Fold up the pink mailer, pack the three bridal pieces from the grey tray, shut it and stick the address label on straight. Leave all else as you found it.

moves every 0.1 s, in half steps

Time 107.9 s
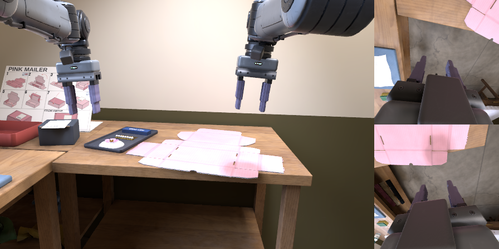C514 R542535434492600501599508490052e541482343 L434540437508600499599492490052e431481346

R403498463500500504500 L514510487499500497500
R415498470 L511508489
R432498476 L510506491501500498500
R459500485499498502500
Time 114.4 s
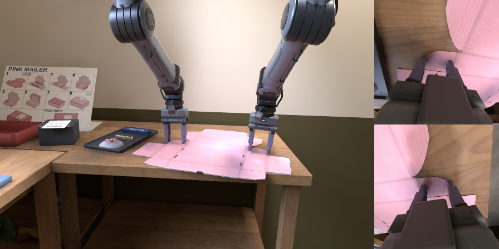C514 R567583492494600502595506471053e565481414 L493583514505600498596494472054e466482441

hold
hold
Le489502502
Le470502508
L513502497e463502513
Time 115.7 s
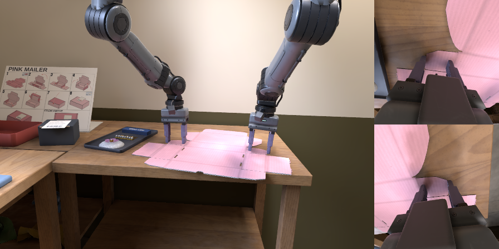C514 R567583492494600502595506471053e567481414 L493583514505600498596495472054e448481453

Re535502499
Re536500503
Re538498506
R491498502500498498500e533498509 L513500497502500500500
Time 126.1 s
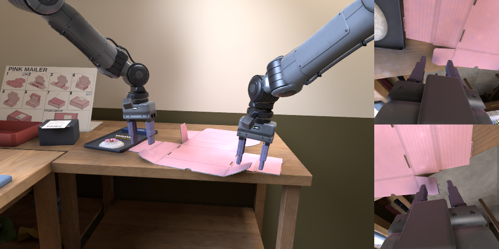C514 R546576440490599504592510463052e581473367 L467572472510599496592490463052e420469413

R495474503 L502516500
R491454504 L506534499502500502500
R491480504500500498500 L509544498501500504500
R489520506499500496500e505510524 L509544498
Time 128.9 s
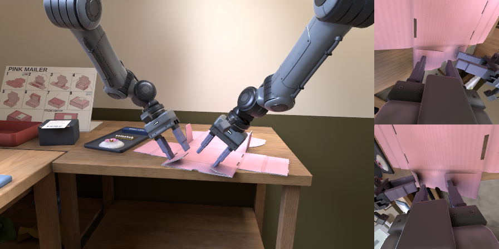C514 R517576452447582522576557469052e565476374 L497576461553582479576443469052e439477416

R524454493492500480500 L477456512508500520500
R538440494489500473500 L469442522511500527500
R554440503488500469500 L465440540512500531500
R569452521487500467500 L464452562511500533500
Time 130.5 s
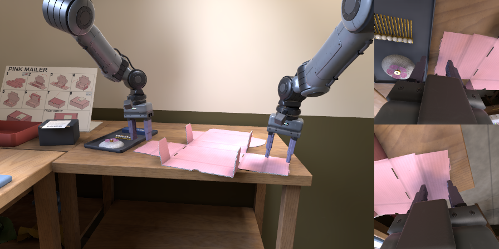C514 R572578458490599504592511463052e579478379 L461578504510599496592489463052e428477439

hold
R508502500 L511500496
R515502497498500498500 L522502490502500502500
R519502496 L529502490
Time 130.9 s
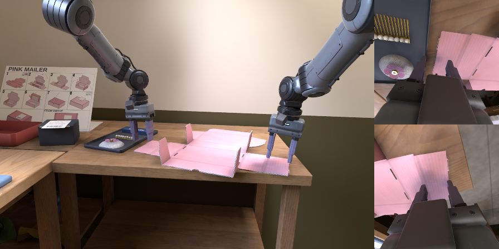C514 R573578458491599504592510463052e580478379 L463578503509599496592490463052e428477438

R517506497498498498500 L527506489500498502500
R508522500 L517520495502498502500
R500534502498500498500 L511534498502500502500
R489524506 L511526494
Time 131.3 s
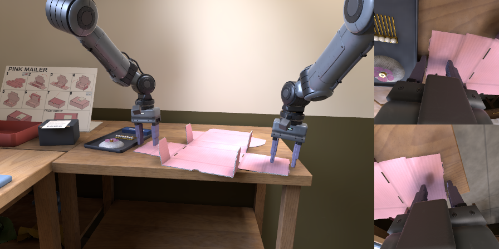C514 R576582458493600503593508463052e582478381 L468583501507600497593492463052e430478439

R480508510 L518508494
L516504493
R491502504
L511502494
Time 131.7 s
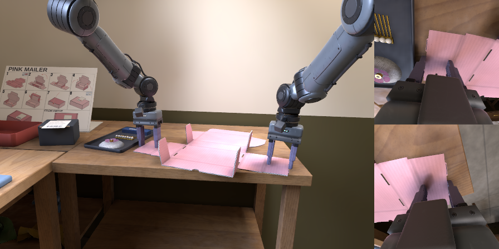C514 R574583459494600502593506463054e582479383 L469583501506600498593494463054e430478439

hold
R491500504 L511500496
R491488504 L511490494
R489474506505500507500e495498487 L513476495497500493500
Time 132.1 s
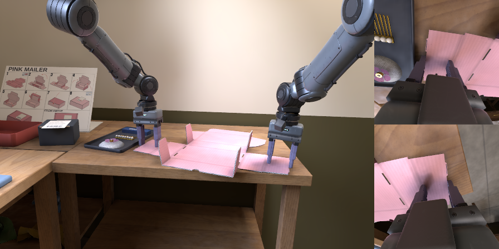C514 R575582459494600502593506463054e582479382 L469583501506600498593494463054e430478439

R482462506508500518500 L518462494494500482500
R476452509512498529500 L522454490488502471500
R465448513515498534500 L532450486487502465500
R454448517515500536500 L544448483485500462500
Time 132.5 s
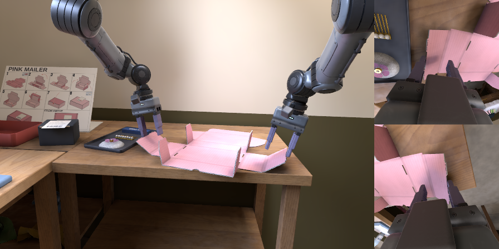C514 R571571460476597510590526464054e574478378 L473571500525596491590474465054e434479436

R440456522515500538500 L558456475484500462500
R431470526516500540500 L570470470484502462500
R425494527516500538500 L576494469485502462500
R433518525512500531500 L570516470488500469500e506502522
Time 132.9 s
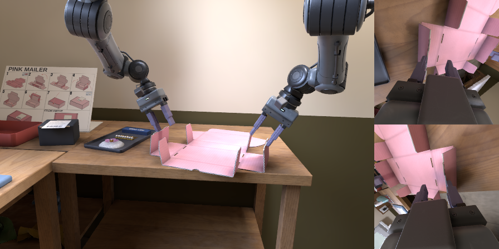C514 R557565466452586519580551468052e564479384 L486565494547586481580449468051e440480438

R474540509503500507500 L532540484496500491500
R507544495495500485500 L492548500505500513500
R520550490489500473500 L476550507511500527500
R520552492489500467500 L480554506514500532500
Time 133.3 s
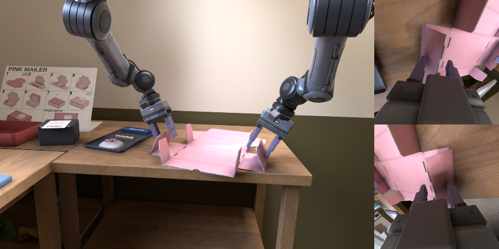C514 R559576465463592514585540466052e566480385 L485576495537592485585460466052e439480439

R511546494489500465500 L491546504515500534500
R501538496488500469500 L498536498514500532500
R495522497492500480500 L506522493508500520500
R490506500498500491500 L508504493504500509500
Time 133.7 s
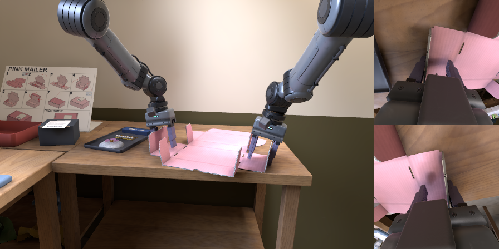C514 R560582464482598507591519464053e571480385 L484582495518598493591481464053e437480436

R487488501 L507488495
R487472505 L509472496
R484458509 L518460494
R477452512500500502500 L524454491
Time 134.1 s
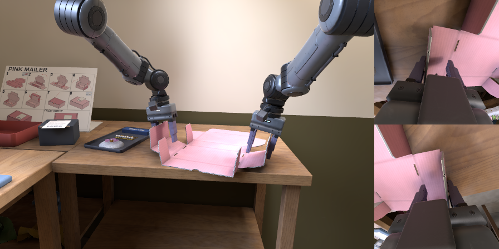C514 R559577465483598507591518463053e571479382 L485577494517598494592482464054e437480433

R466452515498500498500 L535452487502500502500
R455454521498500491500 L544454483502500509500
R444462523495498483500 L556464479507502516500
R448474522492498480500 L551476480510502520500
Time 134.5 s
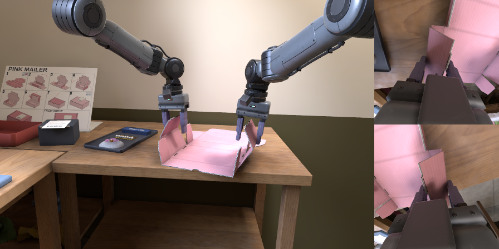C514 R551567468493600503593508463053e575479384 L493567491508600497593492463053e437479430

R487496505496500491500 L513496495504500509500
R529512488503500505500 L469512510497500495500
R553508462504500509500 L435510507496500491500
R557496444503500507500 L419496497498500491500
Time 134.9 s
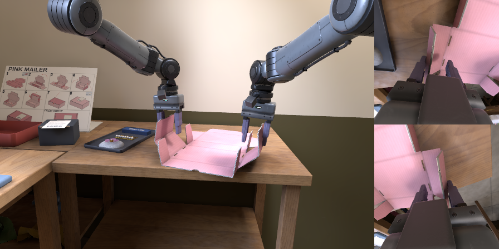C514 R557567463494600503593507463052e577479382 L486567492506600497593493463052e435479429

R523482427 L433480461
R483474417500500498500 L456472425502500502500
R462474418503500495500 L471476414506498501500
R459478432509502494500 L479482424513498497500
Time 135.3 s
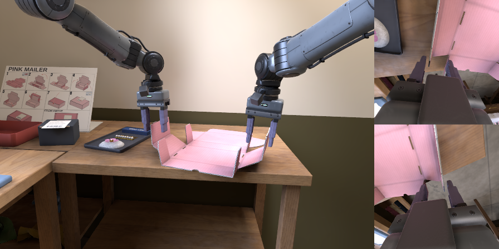C514 R553562446496600505593506463052e583473367 L476562477508600501593493464052e424472416

R461490453520502492500 L492492443521498488500
R466502468529502488500 L501502457526496483500e413444494
R475510481532502486500 L506506471528494481500e440456492
R478510487531502488500 L507508477531494480500
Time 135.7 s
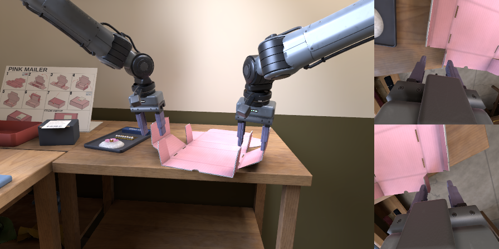C514 R546562440504596526593506463052e599471370 L476562468519596520593489465052e406460412

R478510489533502489500e481510512 L506510479531494480500
R477510491533502487500e466512507 L506512481531496480500
R478508495533502487500 L508510483531496480500
R477508493533502487500 L508510483531494480500
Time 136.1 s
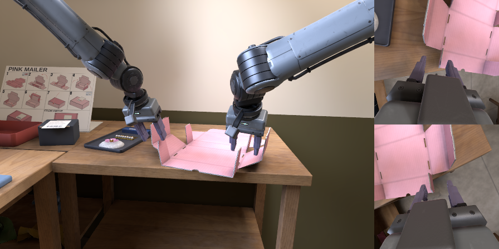C514 R541564438514586550593507463052e593473371 L478565464532585542592482465052e405456406

R477508491532504486500 L508510481531494480500
R477508493531504488500 L508508479528494481500
R479506494531502488500 L506506483526496483500
R483504492527500489500 L507506485524496485500
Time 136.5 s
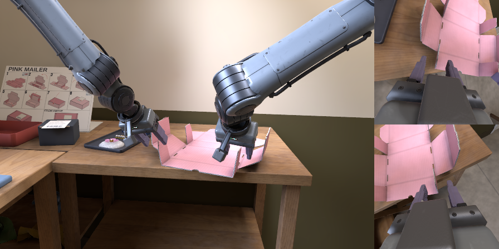C514 R537566437522570568593507463052e579475370 L479566460541569560591477464052e410456400

R489502496515500495500 L504502491514498491500
hold
hold
hold
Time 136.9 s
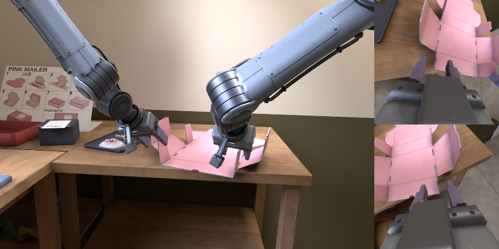C514 R536566436523566571593507463052e575475370 L480566459542565563590476464052e412457399

R503508507500500500472 L505510507500500498472
R507516516500500502500 L509516516
R508518520501500504500 L512516521498500498500
R507518516 L509516516
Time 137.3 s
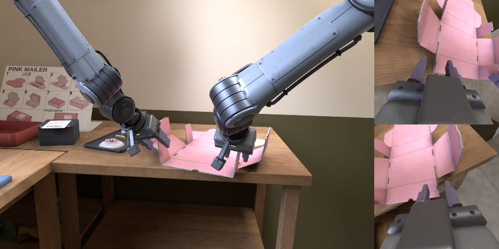C514 R537569440522566571593509463034e575476372 L482570462543565563590475464043e414460401

R502510509 L505510507
R501502504 L500504500
hold
hold
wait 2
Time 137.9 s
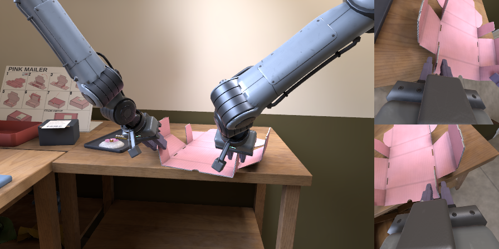C514 R537570440522567571593509463024e575476373 L482570463543565563590475464024e415461402

R500500500500500500476 L500500500500500500476
hold
hold
hold
hold
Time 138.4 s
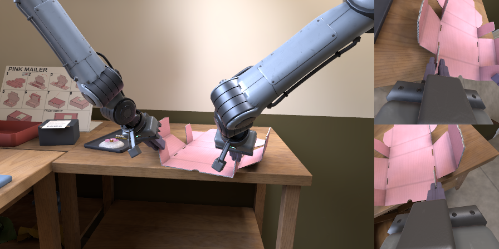C514 R537570440522567571593509463002e575476373 L482570463543565563590475464006e415461402

hold
hold
hold
R500500500498500502500 L500500502498500502500
R503496505489500504500 L503496507490500508500
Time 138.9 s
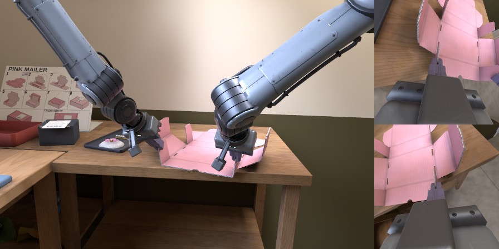C514 R537570441521568570592509463002e575476373 L482570463543566562590475464002e415461402

R504494511476500505500e538500504 L508492510481500514500
R505492515470500508500e543500509 L510492512475500519500
R506492518467498509500 L511490515475502521500
R506492520467498509500 L513492515473502521500
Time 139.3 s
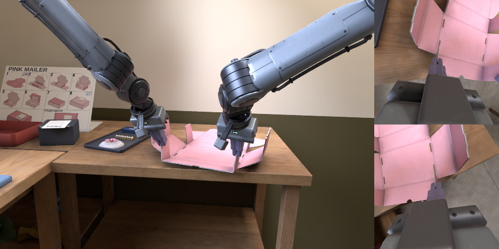C514 R538568443517581556592507461002e584476374 L484568465533580549593482467002e413460403

R506494520467498509500 L513492517474502519500
R506494520467498509500 L513494517473504521500
R506496520467498511500 L513496517471504521500
R506498520467498511500 L513498517472504519500
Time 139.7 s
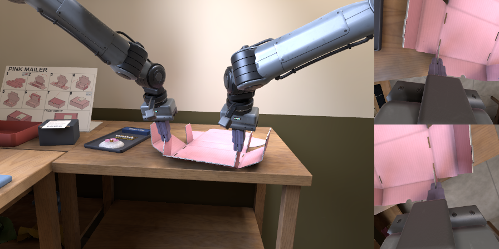C514 R539566448511593534592504461002e588476377 L486566469520593530594490468002e416464407

R504500519467498511500 L513498517472506519500
R504500521467498509500 L512500519471506521500
R506502522467498509500 L512502519474506519500
R506504520467500511500 L512504519472506519500
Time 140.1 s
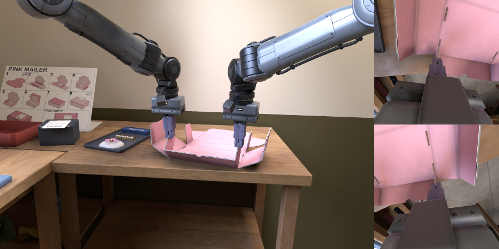C514 R541566453502600507593500463002e585477379 L489566473505600506594498465002e424471414

R506506518467500511500 L510506519472506519500
R506508518469500512500 L510508519470504516500
R508510520471500510500 L508510520471500512500
R513518527480500508500 L512516529480500506500
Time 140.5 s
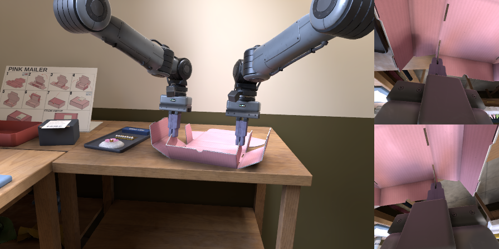C514 R542567457493598482593500463002e569479384 L491567477493598482593500463002e442478420

R516526538 L516524538491500502500
R518534541502500500500 L518534543500498500500
R515536536 L516536538
R508524520505500497500 L510524522
